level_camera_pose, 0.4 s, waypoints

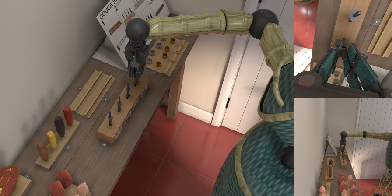R 1 1360 1102, 0 100 0, -90 0 43, 16. Base. Camera 1497, 3 81 58, 100 -3 0
R500840526500600500410500543016 B500500500

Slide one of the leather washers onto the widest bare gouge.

R500842525500600500410500543009
